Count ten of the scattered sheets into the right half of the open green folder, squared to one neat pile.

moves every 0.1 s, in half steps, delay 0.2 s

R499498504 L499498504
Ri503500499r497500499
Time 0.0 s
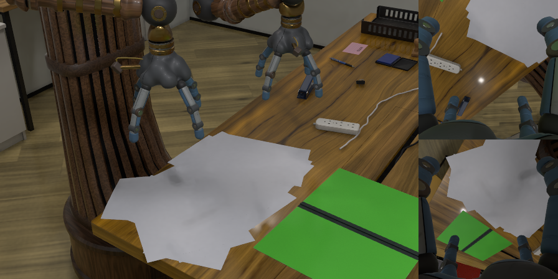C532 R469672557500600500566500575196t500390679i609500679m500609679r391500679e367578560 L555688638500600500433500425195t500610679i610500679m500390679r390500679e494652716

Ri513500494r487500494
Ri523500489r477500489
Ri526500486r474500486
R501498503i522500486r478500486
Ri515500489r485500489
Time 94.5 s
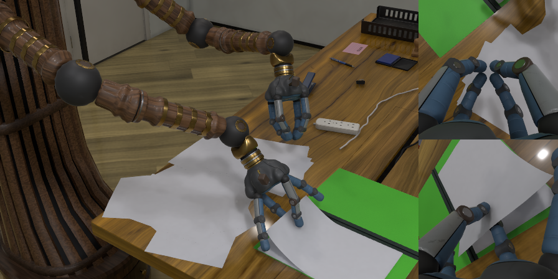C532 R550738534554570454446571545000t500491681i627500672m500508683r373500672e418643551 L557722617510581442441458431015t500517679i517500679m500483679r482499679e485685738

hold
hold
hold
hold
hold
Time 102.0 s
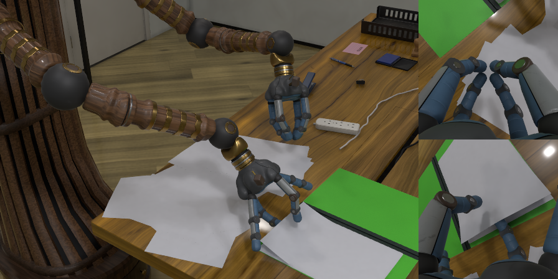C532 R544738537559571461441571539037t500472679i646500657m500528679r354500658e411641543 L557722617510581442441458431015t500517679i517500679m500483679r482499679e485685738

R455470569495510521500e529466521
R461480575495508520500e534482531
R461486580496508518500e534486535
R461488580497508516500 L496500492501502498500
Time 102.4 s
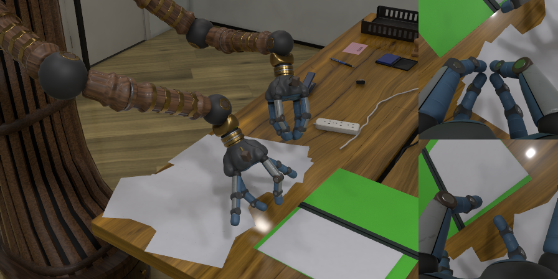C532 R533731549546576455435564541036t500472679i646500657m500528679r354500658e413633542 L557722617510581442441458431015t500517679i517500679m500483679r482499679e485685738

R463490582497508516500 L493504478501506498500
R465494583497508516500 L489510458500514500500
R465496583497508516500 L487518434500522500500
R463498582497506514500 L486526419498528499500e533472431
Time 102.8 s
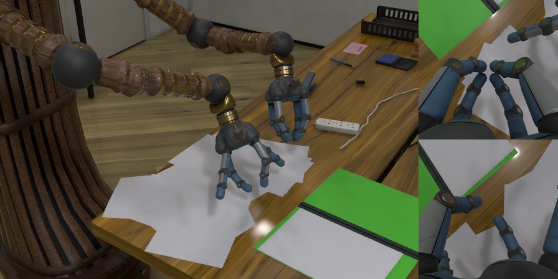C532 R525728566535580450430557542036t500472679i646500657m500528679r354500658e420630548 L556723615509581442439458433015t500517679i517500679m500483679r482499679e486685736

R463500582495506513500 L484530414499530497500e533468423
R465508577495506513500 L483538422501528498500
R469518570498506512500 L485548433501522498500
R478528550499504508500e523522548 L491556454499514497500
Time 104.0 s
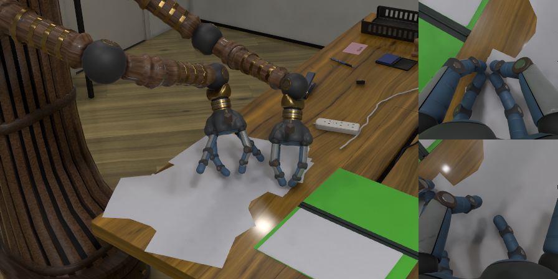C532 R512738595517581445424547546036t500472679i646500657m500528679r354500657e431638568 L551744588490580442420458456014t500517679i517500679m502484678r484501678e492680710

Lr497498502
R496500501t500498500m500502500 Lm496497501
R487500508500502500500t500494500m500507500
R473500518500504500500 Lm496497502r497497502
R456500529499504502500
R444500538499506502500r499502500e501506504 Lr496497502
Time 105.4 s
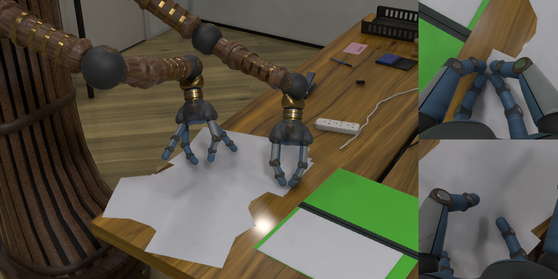C532 R486738614512582443430548554049t500466679i646500657m500534679r353500657e430643569 L551744588490580442420458456014t500517679i517500679m500483678r483501679e492680709

R478490520500498500500 L503486510
R488480521501492496500 L512466525r496496502e511486517
R489470532505486491500 L525448549500496500500m499499501r499499501e515482535
R484470545508482488500 L535444569500492500500m502502499r502502499e511484546
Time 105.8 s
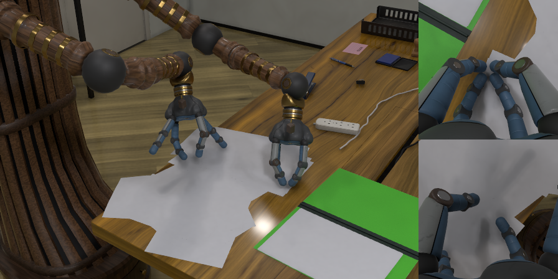C532 R479737619513582444431548554049t500466679i646500657m500534679r354500658e430644570 L552742589490581442420458456017t500517679i517500679m497480680r481497680e493679712

R479478554508480488500 L540454584500492500500m503503499r503503499e506490551
R480488559508480490500 L545468590500490500500e502494549
R479496560510478491500 L544478592500490500500e500496549
R478498562510478491500e508498513 L544480592500490500500m501501499r501501499e499494546
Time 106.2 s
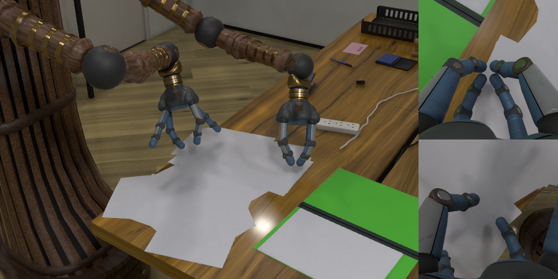C532 R476732630527583451428551547049t500466679i646500657m500534679r354500658e431642570 L561732605493581441423458452016t500517679i517500679m499481680r482499680e494677725

R478500564510480491500e509502518 L544482594502488501500e497494544
R477504566510480491500e506508519 L544482594502488501500e498492542
R473508565510480489500e504512518 L544484594500488500500e497492539
R470510562510480489500 L544484594500488500500e498490537
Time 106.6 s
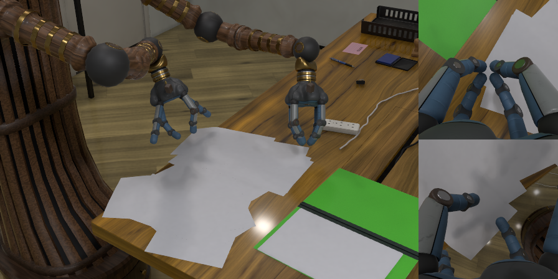C532 R473732645540584462425553539049t500466679i646500657m500534679r354500658e432642574 L572728626499581441428458445015t500517679i517500679m500483679r483500679e492677736

R466518556508480488500 L544486594500488500500e498488535
R460530547507482487500 L544486594500488500500e501486532
R462544531505488487500 L544484594502488501500e502484530
R469554515501492485500 L544484592503488499500e503482527
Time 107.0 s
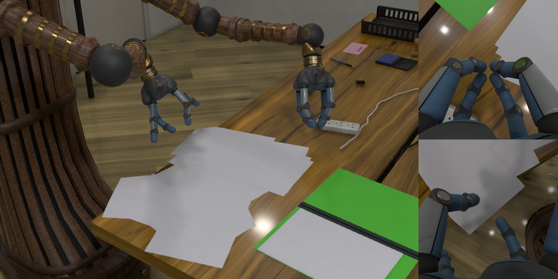C532 R468735657551582473424557532049t500466679i646500657m500534679r354500658e433645578 L581726644503580441432458440015t500517679i517500679m500483678r483500679e491676744

R491554501498496487500 L539486583501490498500e502484524
R513546492496498488500 L532488571500490500500e505484517
R516532491496500492500 L523492550
R510518495498500495500 L512494527502496501500
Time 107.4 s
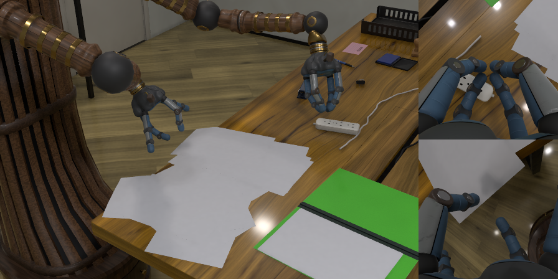C532 R464747662561576477429565527049t500466679i646500657m500535679r354500658e432653583 L592723667509580441438458433015t500517679i517500679m500483678r483500679e491672752

L502494511
R498500499 L499494504501498498500
hold
hold
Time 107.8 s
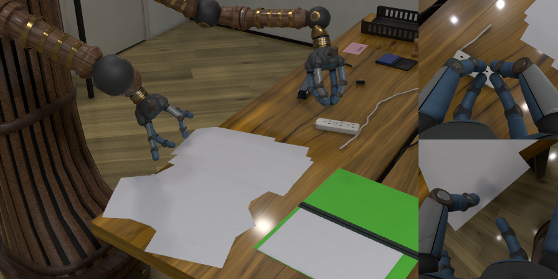C532 R466750661564573476431568526049t500466679i646500657m500535679r354500658e432654585 L595722672510581442440458431015t500517679i517500679m500483678r483500679e491671753

hold
hold
R498500499
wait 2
R498498499
hold
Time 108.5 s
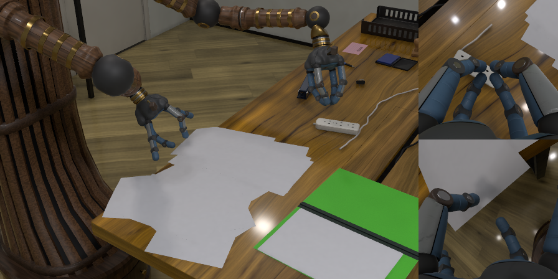C532 R466751661564573476431568526049t500466679i646500657m500535679r354500658e432654584 L595722672511581442440458431015t500517679i517500679m500483678r483500679e491671753

R503498499t500504500m500497500
R527496490t500506500m500494500
R550492484501502498500t500506500
R553488482t500506500m500494500
R540484489502502501500t500506500m500494500
R526482492t500506500m500494500
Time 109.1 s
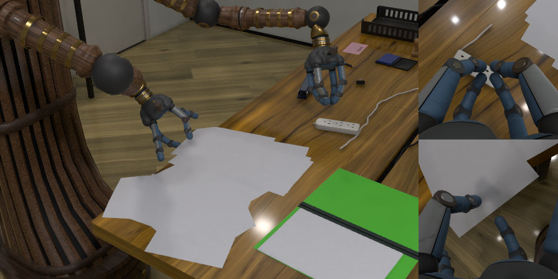C532 R474750658564573476432568526038t500472679i646500657m500530679r354500658e432652582 L595722672511581442440458431015t500517679i517500679m500483678r483500679e491671753

R514482496501502498500t500506499m500494499
R505482498498502495500t500506499m500494499
R500482500496500492500t500506500m500494500
R497482501m500495500
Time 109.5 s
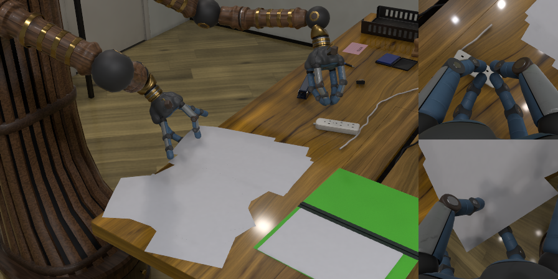C532 R479747657563573475432568528026t500478679i646500657m500524679r354500658e433650581 L595722672511581442440458431015t500517679i517500679m500483678r483500679e491672753

R498484499t500505500m500495500
R503486497501500503500t500505500m500494500
R506488496t500505500m500495500
R506488496501502503500t500505500m500494500
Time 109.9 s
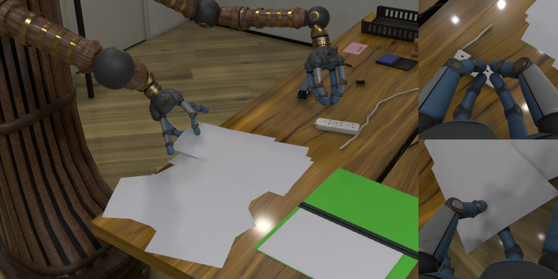C532 R479743657566571474434571526013t500485679i646500657m500517679r354500658e433648582 L595722672511581442440458431015t500517679i517500679m500483678r483500679e491672753

R505490498501500504500t500505500m500494500
R503492499501500503500t500505500m500494500
Rt500506500m500492501
Rt500507500m500491500
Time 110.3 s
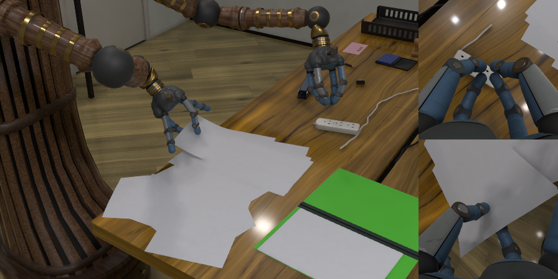C532 R481741656563573475432568527000t500492679i646500657m500511680r354500658e433646580 L595722672511581442440458431015t500517679i517500679m500483678r483500679e491672753

Rm500491497
Rt500509495i497500503m500486494r503500502
Rt500510495i494500505r506500505
Ri492500507r508500506
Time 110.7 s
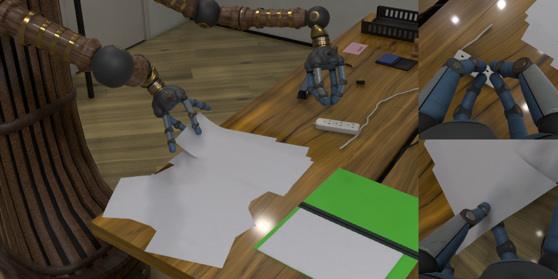C532 R481741656563573475432568528000t500492683i646500657m500510684r354500658e433646579 L595722672511581442440458431015t500517679i517500679m500483678r483500679e491672753

Ri493500506r508500506
Ri493500505r508500506
Ri496500503r508500505
R498492499499500502500r508500505
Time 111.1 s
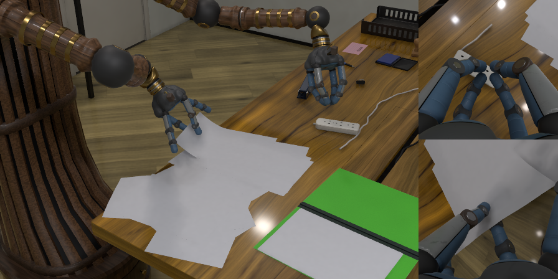C532 R481741656563573475432568528000t500492683i638500664m500509683r363500665e433646580 L595722672511581442440458431015t500517679i517500679m500483678r483500679e491672753

R498478499501500504500i496500502r506500504
R499456497505500510500i497500502e504466482
R503426497507500517500i496500502
R511404493507500522500i495500503r502499501
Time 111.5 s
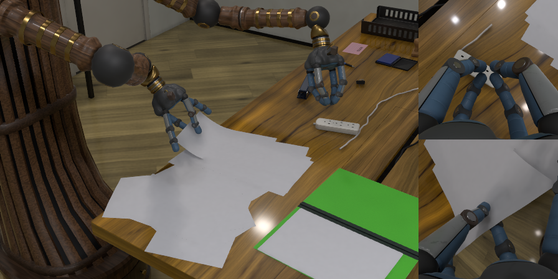C532 R481739656562574475431567528000t500492683i634500667m500509683r371501670e434645579 L595722672511581442441458431015t500517679i517500679m500483678r483500679e491672753

R518396491509500522500
R527396488508500520500i496500502
R535400485507500515500m500487494e497434473
R542404483505500510500
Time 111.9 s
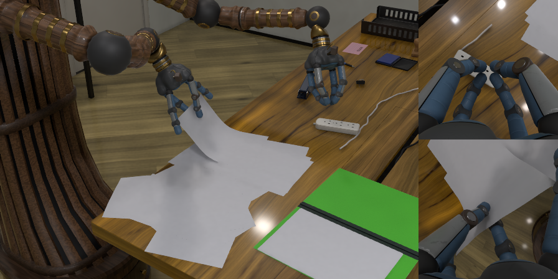C532 R484718655549585480421553532000t500491683i628500671m500509683r374500672e433628569 L595722672511581442440458431015t500517679i517500679m500483678r483500679e491672754

R548408479502500507500
R554412474
R559418470499502497500
R562428467498502493500
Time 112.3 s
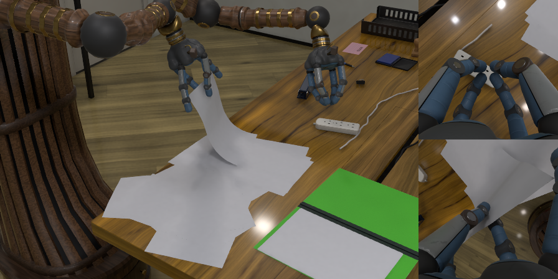C532 R494697651543589482418546533000t500491683i626500672m500509683r374500672e432615565 L595722672511581442441458431015t500517679i517500679m500483678r483500679e491671753

R565434459498502489500e493462489
R564442450494504487500e493464489
R563452441493504485500e491472488
R562462433493504483500 Le507492492
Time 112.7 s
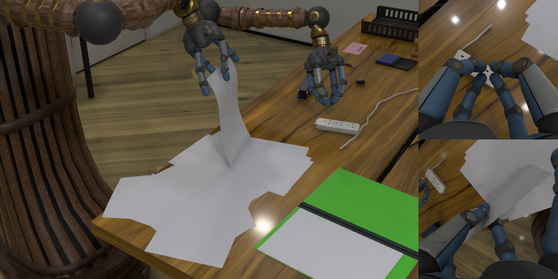C532 R509682642547586480421551533000t500491683i626500672m500509683r374500672e431607562 L595722672511581442441458431015t500517679i517500679m500483678r483500679e491672754

R559474428493504483500
R554480424493506485500
R545490420495506485500 L496500499
R540492415493506485500
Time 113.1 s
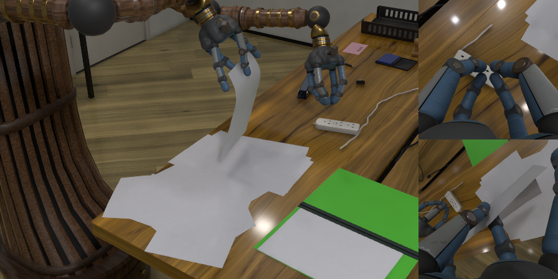C532 R522674629555580475427560533000t500492683i626500672m500509683r374500672e429603559 L595722672511581442440458431015t500517679i517500679m500483678r483500679e491671754

R535494411492508487500
R530494407494508487500
R527494404494508487500e478502471
R525496403493508489500
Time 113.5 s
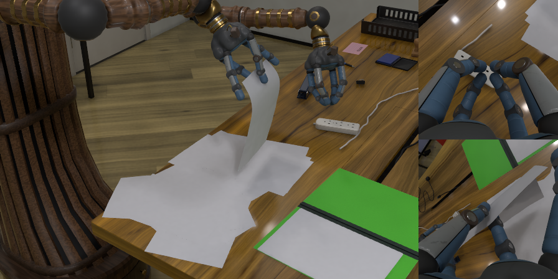C532 R533672608561572467436569533000t500492683i626500672m500509683r374500672e423604551 L595722672511581442440458431015t500517679i517500679m500483678r483500679e491671754

R524496402493508489500
R522498402493508489500
R522498402493510489500
R524496402493510489500e483508481
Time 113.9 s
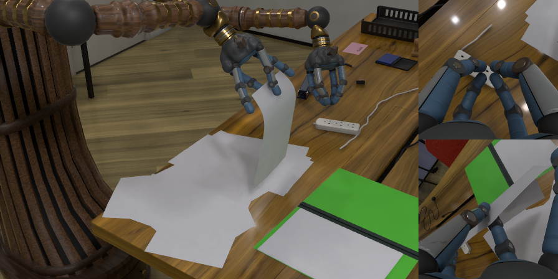C532 R539672586564565460444576533000t500492683i626500672m500509683r374500672e418604544 L595722672511581442440458431015t500517679i517500679m500483678r483500679e491672754

R526496401494508487500e486506485
R526496401493508489500e489512488
R528498402493508489500e493520491
R534498404493506489500e501522498
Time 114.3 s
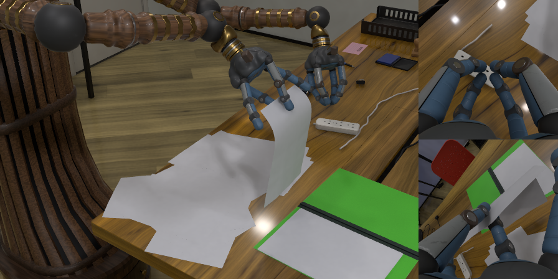C532 R545671566566559453451581533000t500492683i626500672m500509683r374500672e415605541 L595722672511581442440458431015t500517679i517500679m500483678r483500679e491672754

R537500405493506489500e505522504
R543500407493506489500
R550498412491504488500
R555498415491502488500
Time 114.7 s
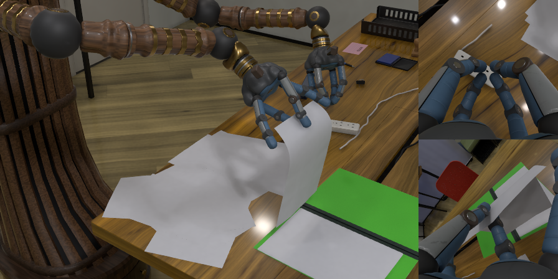C532 R554672541567551446460586531000t500492683i626500672m500509683r374500672e414610540 L595722672511581442441459431015t500517679i517500679m500483678r483500679e491672754

R559502417493500489500
R561506422493500489500e539540545
R560508432493500489500e547538559
R556514443493500491500
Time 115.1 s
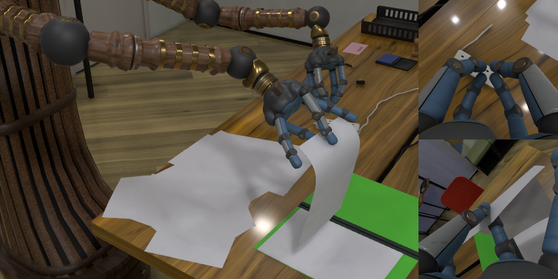C532 R566672524569544443466590528000t500492683i626500672m500509683r374500672e417615543 L595722672511581442441459431015t500517679i517500679m500483678r483500679e491672754

R543530456494500492500
R531554471494500492500
R508564490
R474566520500498500500
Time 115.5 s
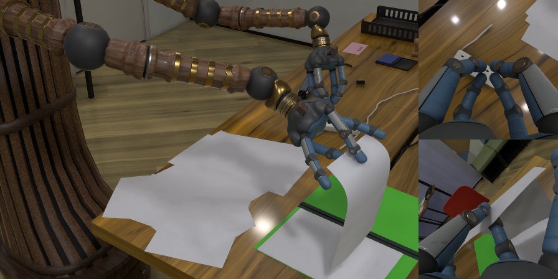C532 R579677509571537440472593524000t500492683i626500672m500509683r374500672e428626559 L595722672511581442441458431015t500517679i517500679m500483678r483500679e491672754

R446562540504500506500
R433556553507500509500
R431554558511500510500e470502460
R431556558512500513500
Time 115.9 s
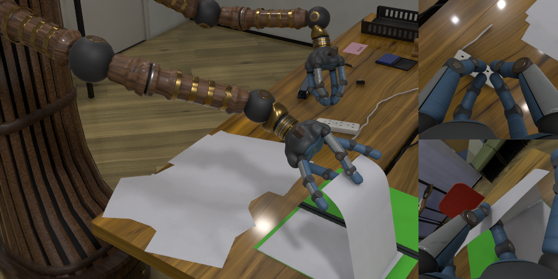C532 R575690513571538440471593524000t500492682i626500672m500509683r374500672e424631555 L595722672511581442440458431015t500517679i517500679m500483678r483500679e491672754

R434560555512500515500
R437566552512500515500
R443574548514500515500
R455584537515500518500
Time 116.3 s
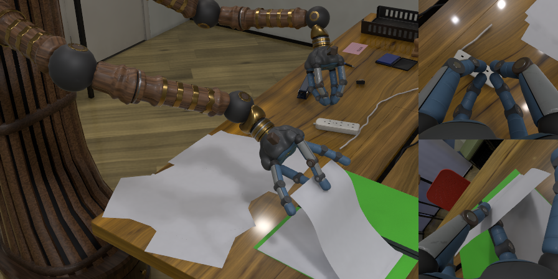C532 R559705527567549444462587532000t500492683i626500672m500509683r374500672e415632544 L595722672511581442441458431015t500517679i517500679m500483678r483500679e491672754

R467590527515500518500e510530520
R480588514513500517500
R490580509512500515500
R494564504509500512500
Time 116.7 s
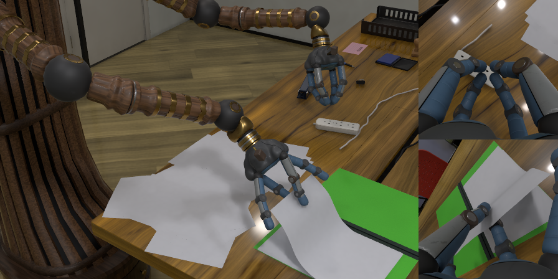C532 R550724533560562450452578540000t500492683i626500672m500509683r374500672e415639546 L595722672511581442440458431015t500517679i517500679m500483678r483500679e491672754

R496546501506500508500
R496528501505500504500
R496514501
R497504501502500501500
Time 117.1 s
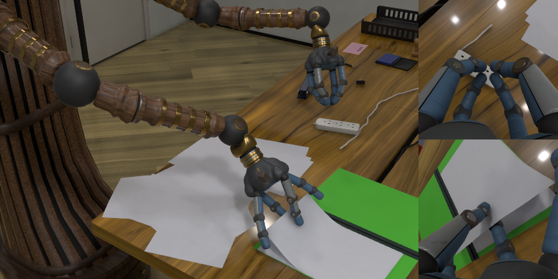C532 R550738534555570454446572544000t500492683i626500672m500509683r374500672e417644550 L595722672511581442440458431015t500517679i517500679m500483678r483500679e491672754

hold
hold
hold
hold
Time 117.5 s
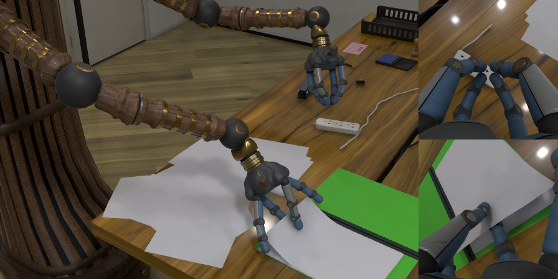C532 R550740535554571455446571545000t500492683i626500672m500509683r374500672e417645551 L595722672511581442441458431015t500517679i517500679m500483678r483500679e491672754

R494496498
hold
hold
hold
Rt500509495i501500499m500488494r498500499 L494498494
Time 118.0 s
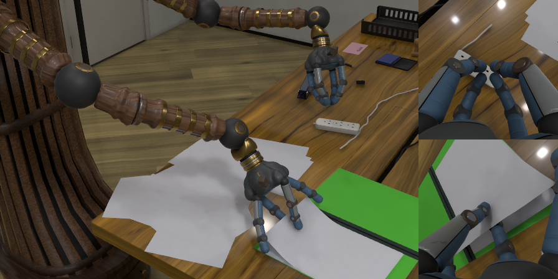C532 R549740534554571455446571545000t500492683i626500672m500509683r374500672e417645551 L595722672511581442440458431015t500517679i517500679m500483678r483500679e491672754

Rt500500497i508500495m500498497r492500495 L488500485
R497494501t500487497i513500491m500513499r485500490 L479504476
R496492501t500482498i514500491m500513495r484500489 L473506467
R490492505t500480500i511500492m500525500r487500490 L469506462
R481492512t500491499i508500494m500514499 L470506460e498508487
